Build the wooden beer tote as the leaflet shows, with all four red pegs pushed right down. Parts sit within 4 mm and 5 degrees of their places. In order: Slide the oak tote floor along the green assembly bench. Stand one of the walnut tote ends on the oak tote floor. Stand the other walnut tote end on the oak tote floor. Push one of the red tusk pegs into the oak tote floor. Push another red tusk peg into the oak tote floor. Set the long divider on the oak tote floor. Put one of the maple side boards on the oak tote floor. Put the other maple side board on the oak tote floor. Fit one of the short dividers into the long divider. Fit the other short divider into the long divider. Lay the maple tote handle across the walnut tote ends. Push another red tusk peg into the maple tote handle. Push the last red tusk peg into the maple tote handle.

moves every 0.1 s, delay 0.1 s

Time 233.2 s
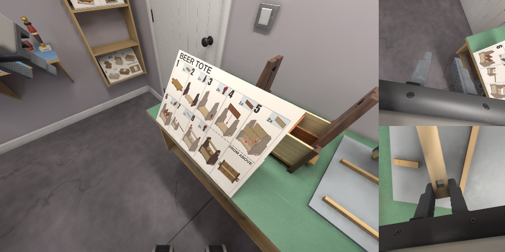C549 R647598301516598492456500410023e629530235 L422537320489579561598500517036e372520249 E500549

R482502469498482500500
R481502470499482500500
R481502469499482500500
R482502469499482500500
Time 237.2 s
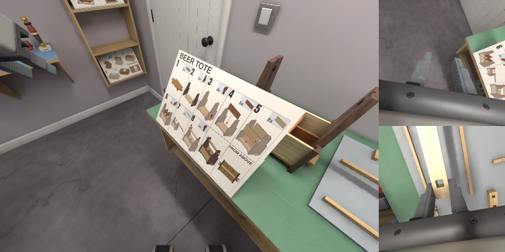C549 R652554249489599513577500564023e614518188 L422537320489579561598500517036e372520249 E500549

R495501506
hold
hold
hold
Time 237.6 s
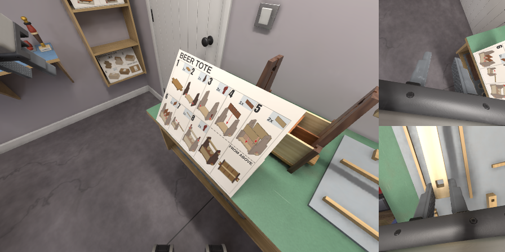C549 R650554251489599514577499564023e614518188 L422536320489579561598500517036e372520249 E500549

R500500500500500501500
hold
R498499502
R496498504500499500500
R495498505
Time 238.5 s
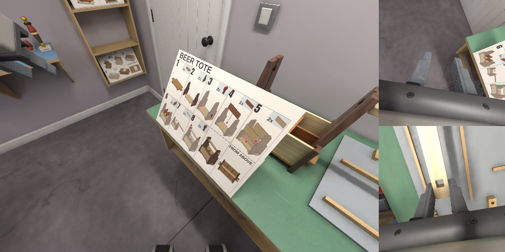C549 R648553254489599513576500565023e615518189 L422536320489579561598500517036e372520249 E500549

hold
R499500501
R498501502
R498501502
R498500502
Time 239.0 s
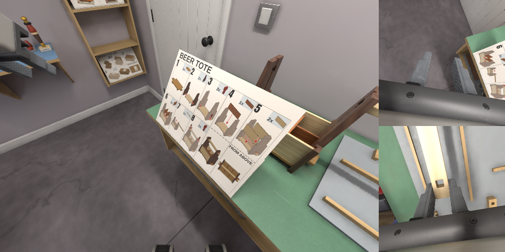C549 R648553254489599513576500565023e615518189 L422536320489579561598500517036e372520249 E500549

R498500503
R498500503
R498499502
hold
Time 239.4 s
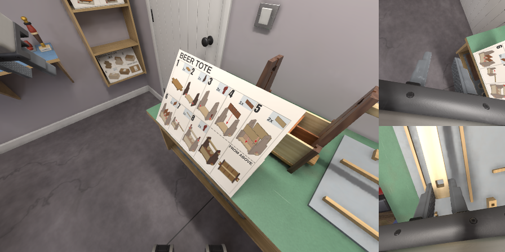C549 R647554255489599513576500565023e615518189 L422536320489579561598500517036e372520249 E500549

hold
R500500500
hold
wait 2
R497500504
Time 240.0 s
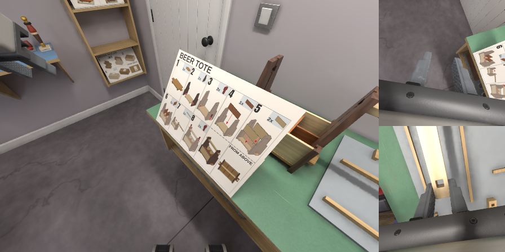C549 R647553255489599513576500565023e615518189 L422536320489579561598500517036e372520249 E500549

R493500508
R487500515
R482500520
R480500524
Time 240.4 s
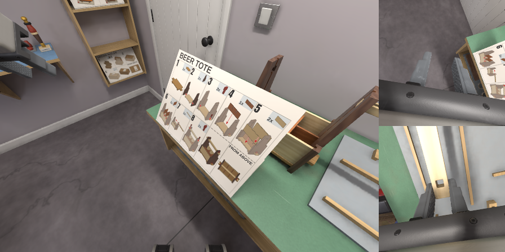C549 R643554260489598513576500565023e616517192 L422536320489579561598500517036e372520249 E500549

R479500525
R479500525
R479500525e510504517
R478500525
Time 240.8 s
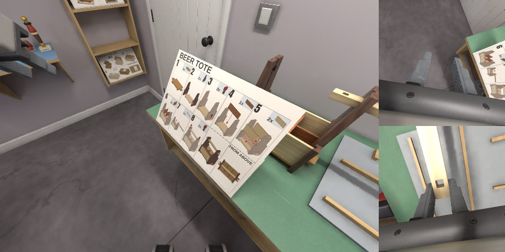C549 R635553270489599513576500565023e619517196 L422536320489579561598500517036e372520249 E500549

R479500525500500500500
R478500525
R478500525
R478500526
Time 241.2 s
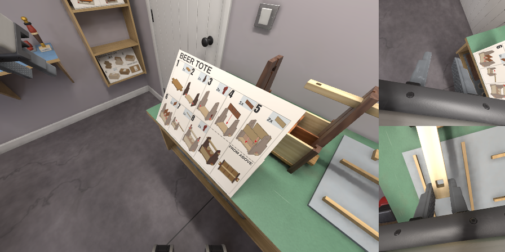C549 R624554282489599513576500564023e624518207 L422537320489579561598500517036e372520249 E500549

R479500525
R480500524
R481500522
R486500517
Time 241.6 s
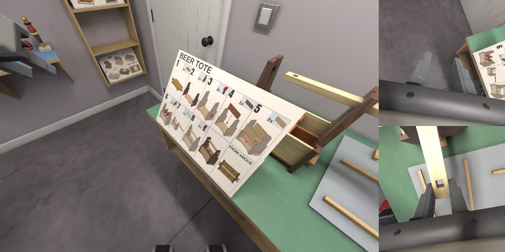C549 R616554292489599513576500564023e627520216 L422537320489579561598500517036e372520249 E500549

R491499510
R496499504
hold
R500500500
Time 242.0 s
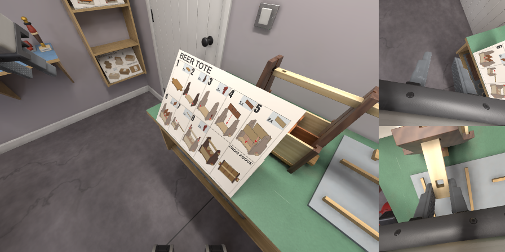C549 R612554297489599513576500565023e628522222 L422537320489579561598500517036e372520249 E500549

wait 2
R499500501
R498500502
R498500503
R498500502
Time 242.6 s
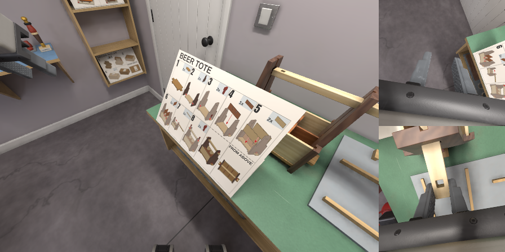C549 R611554297489599513576500565023e629522223 L422537320489579561598500517036e372520249 E500549

R498499502
R498499503
R498500502
R499500501
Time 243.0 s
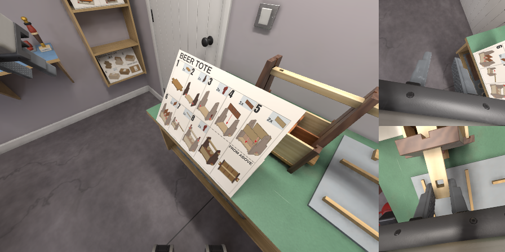C549 R610554298489599513576500565023e629523224 L422537320489579561598500517036e372520249 E500549

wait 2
R500500501501500501500
hold
R500500500
hold
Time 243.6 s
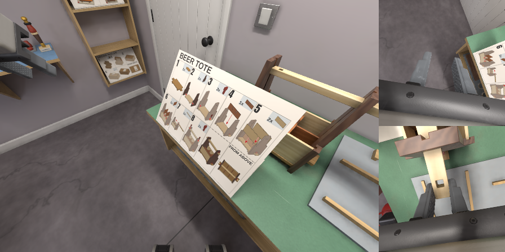C549 R610554299488598513576500565023e629523224 L422537320489579561598500517036e372520249 E500549

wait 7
R499500500501500501500
hold
R500499500500501500500
hold
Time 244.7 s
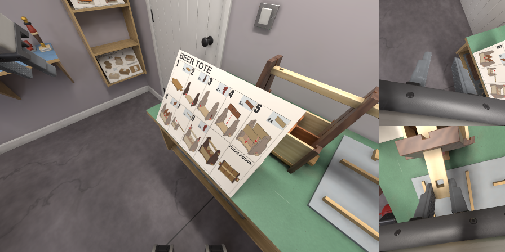C549 R610554299488598514576500564023e629522224 L422537320489579561598500517036e372520249 E500549

hold
R500500500500500500500
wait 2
R500500501
R500500500501500501500
hold
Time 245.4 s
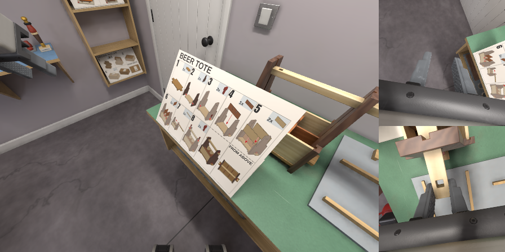C549 R610554299488598513576500565023e629522224 L422537320489579561598500517036e372520249 E500549

hold
R499499500500501500500
hold
hold
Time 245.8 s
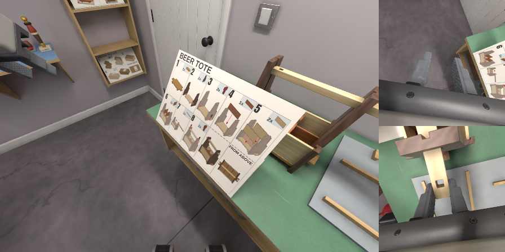C549 R610554299488598514577500564023e629522224 L422537320489579561598500517036e372520249 E500549

hold
R501500500500500500500
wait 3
R498500502
R497500504
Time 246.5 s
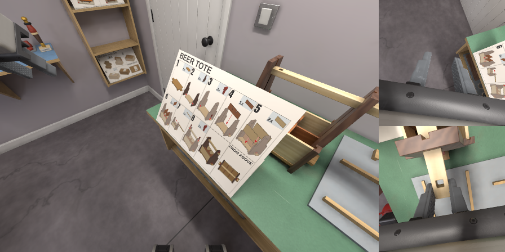C549 R610554299488598513576500564023e629523224 L422537320489579561598500517036e372520249 E500549

R495500506
R493499508
R492500510
R492500511
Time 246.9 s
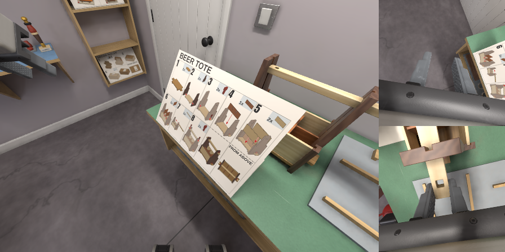C549 R608554302488598513577500564023e629524227 L422537320489579561598500517036e372520249 E500549

R492500510
R492500509500500500500
R495500507
R497500504
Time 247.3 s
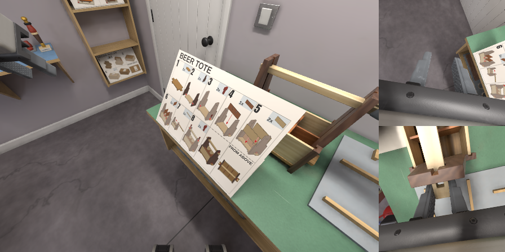C549 R604554306488598513576500565023e629526234 L422537320489579561598500517036e372520249 E500549

R498500502
hold
hold
hold
R499500501
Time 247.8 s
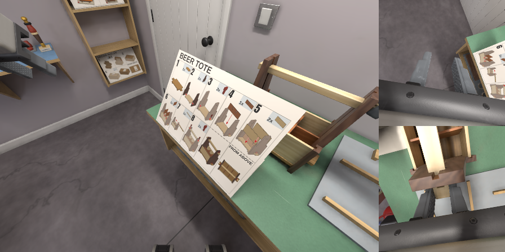C549 R604554307488598513576500565023e629526235 L422537320489579561598500517036e372520249 E500549

R499500502
R499500502
hold
R500500499
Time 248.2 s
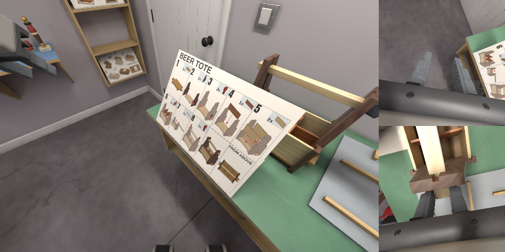C549 R603554307488598513576500565023e629527236 L422537320489579561598500517036e372520249 E500549

R501500498
R502500498
R502500498
hold
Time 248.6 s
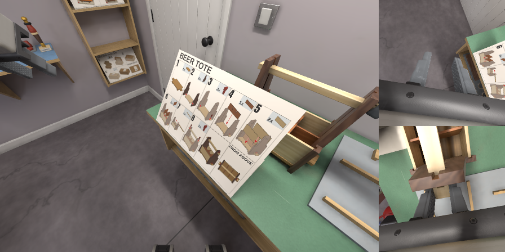C549 R604554307488598513576500565023e629526235 L422537320489579561598500517036e372520249 E500549

hold
hold
R499500501
hold
R499499501
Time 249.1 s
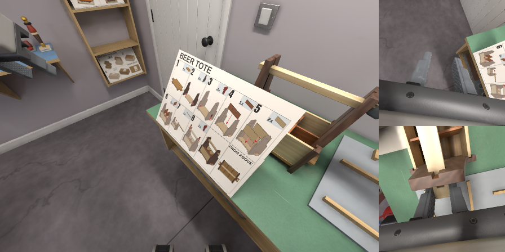C549 R604554307488598513576500564023e629526235 L422537320489579561598500517036e372520249 E500549

hold
R501500500
R502500499
hold
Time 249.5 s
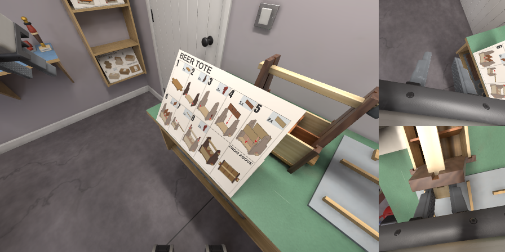C549 R604554307488598513576500565023e629527235 L422537320489579561598500517036e372520249 E500549

R500500499
hold
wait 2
R500500501
R499500502
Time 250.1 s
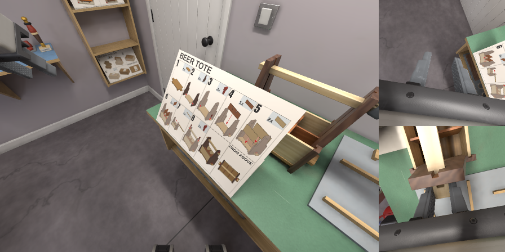C549 R604554306488598513576500565023e629526235 L422537320489579561598500517036e372520249 E500549

hold
hold
R501500499
R501500498
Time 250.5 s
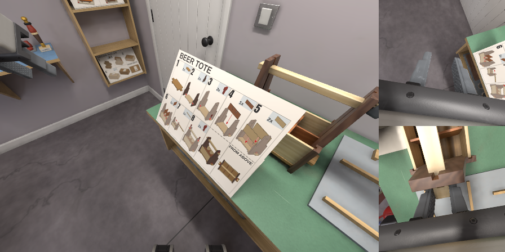C549 R604554307488598513576500565023e629526235 L422537320489579561598500517036e372520249 E500549

hold
hold
hold
R500500500500499500521
hold
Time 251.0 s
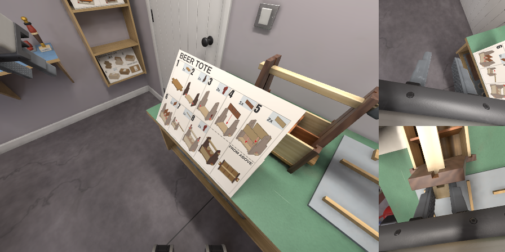C549 R604554306488598513576500565023e629526235 L422537320489579561598500517036e372520249 E500549

hold
hold
hold
hold
hold
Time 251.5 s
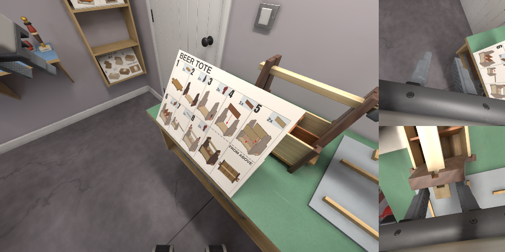C549 R604554306488598513576500565044e629526235 L422537320489579561598500517036e372520249 E500549

hold
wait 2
R501495499
R503488497
R507482495500501500500
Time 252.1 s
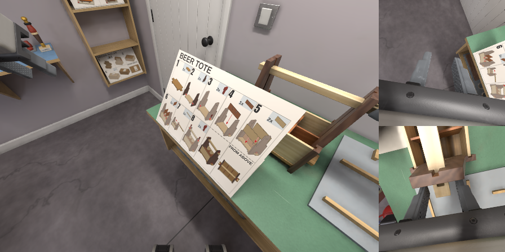C549 R604552306488598513576500565044e629526235 L422537320489579561598500517036e372520249 E500549

R511478494500503500500
R520481496501506500500
R530490499502511500500
R534500501502514500500
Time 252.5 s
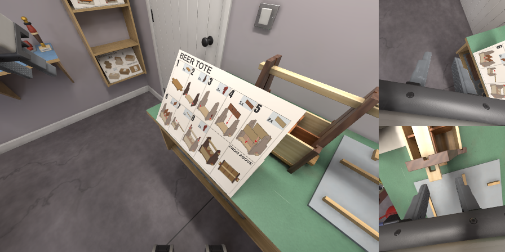C549 R611544304489598515580500560044e629526235 L422537320490579561598500517036e372520249 E500549

R531509502502513500500
R532517502502514500500
R537524502502516500500
R541527502502517500497e499497485
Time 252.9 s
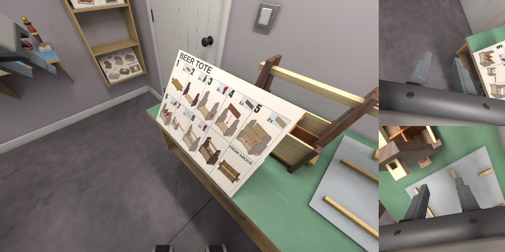C549 R626549305492598520591499541044e629524228 L422537320490579561598500517036e372520249 E500549

R543529503503518500500e499499489
R543529503503518499500
R543529502503518499500
R541528502503517500500
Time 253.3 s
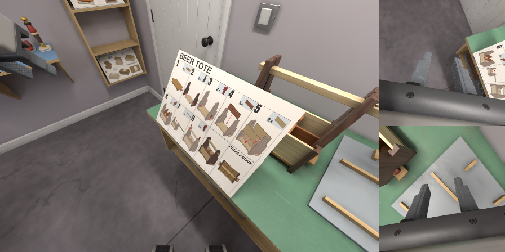C549 R647564306499597526599498511041e629522223 L422537320490579561598500517036e372520249 E500549

R536525502503515500500
R527519502502512500500
R518512502501508500500
R509506501501504499500
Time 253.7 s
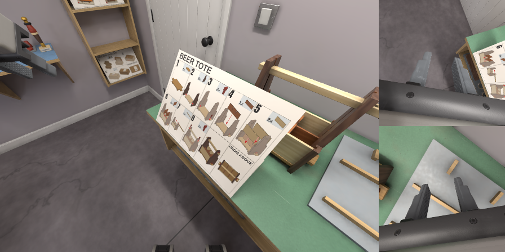C549 R659572306503596528600498494041e629523224 L422537320490579561598500517036e372520249 E500549

R503502500
R501500500
hold
hold
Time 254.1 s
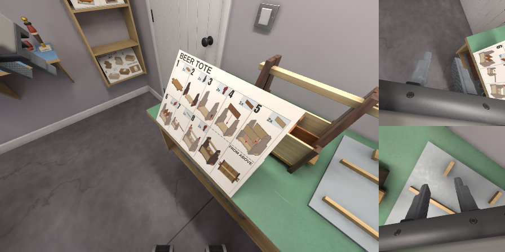C549 R660573307505596529600497492041e629523225 L422537320489579561598500517036e372520249 E500549

R499500500 B497500495
B490500483
B479501466
R502500497 L501499498 B470501450
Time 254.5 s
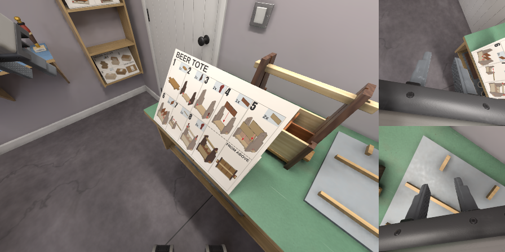C549 R660573306505596528600497492041e629523224 L422537320490579561598500517036e372520248 E500549

R502499496 L501499498 B463502440
L501499500 B461502437
B463502439
R499500500500501500500 B468502447
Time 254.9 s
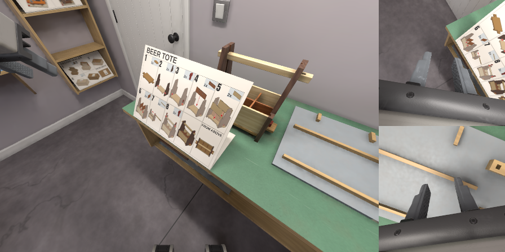C549 R661573306505596529600497492041e629523230 L422537320489579561598500517036e371520248 E500549

B476501460
R499500502 B487500477
R499500503 L499501501 B496500489
R498501504499499500500 B501500486
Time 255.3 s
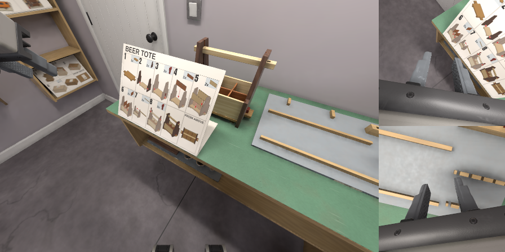C549 R660573306505596529600497491041e629523225 L422537320489579561598500517036e372520249 E500549

R499500501 B501500471
B500500454
R502500498 B500500442
R501500499 L501500500 B500500435
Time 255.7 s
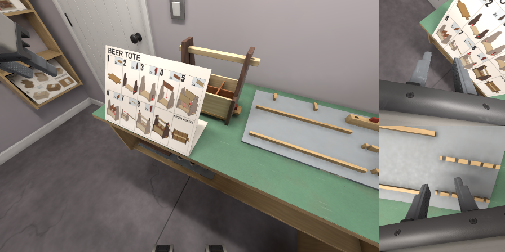C549 R660573306505596528600497492041e629523225 L422537320490579561598500517036e372520249 E500549

B500500434
R500500499 B500500437
B500500445
B499500458
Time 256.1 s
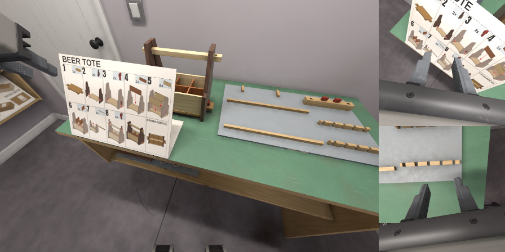C549 R660573306505596528600497492041e629523224 L422537320489579561598500517036e372520249 E500549

R499500501 B499500474
R499500501 L499500499 B501500491
R499500502 B509500510
B522501529
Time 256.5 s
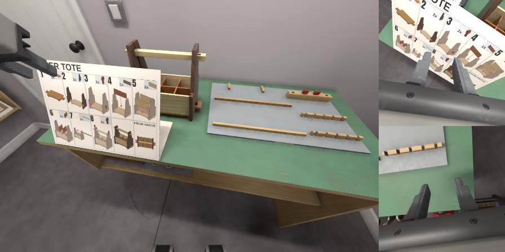C549 R660573307505596529600498492041e629523225 L422537320489578561598500517036e372520250 E500549

R499501504 L498501502 B535501545
B545502556
R499501502500500500500 L499501501 B549503562
R499500501 B548503562
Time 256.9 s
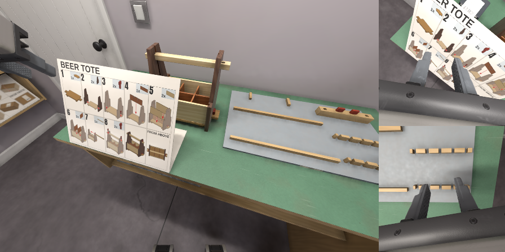C549 R660573307505596528600498492041e629523219 L421537320489579561598500517036e372520249 E500549

R499499500 B543502555
B533501543
B520501526
R501499497 L501499498
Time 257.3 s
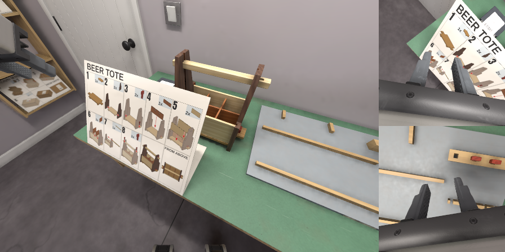C549 R660573307505596528600498492041e629523222 L421537319490579561598500517036e372520248 E500549

R501499495 L501499498
hold
R500500500
hold
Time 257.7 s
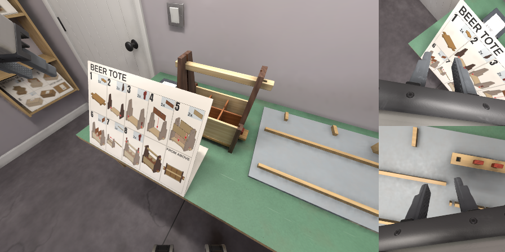C549 R660573306505596529600498492041e629523225 L422537320489579561598500517036e371520249 E500549

hold
hold
R504502501500502500500
R510506502501504500500
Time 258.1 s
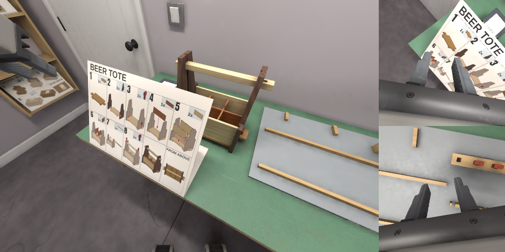C549 R661573307505596529600498491041e629523225 L422537320489579561598500517036e372520249 E500549

R518511504501508500500
R527515505502511500500
R534519507502514500500
R539521507503516500500
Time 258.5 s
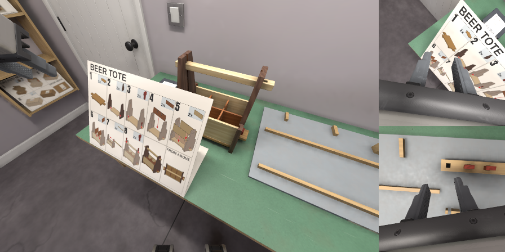C549 R672579309509595530597498475041e629526231 L422537320490579561598500517036e372520249 E500549

R537520507503516500500
R531517505502514500500
R522512504501509499500
R513507503501506499500
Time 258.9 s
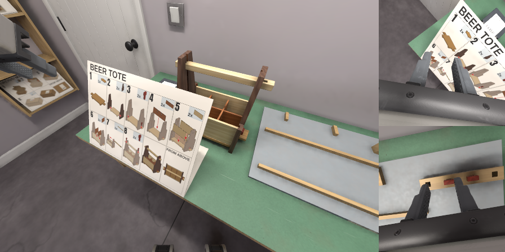C549 R685587311514594530590500457041e629531241 L422537320490579561598500517036e372520249 E500549

R506503502
hold
hold
hold
hold
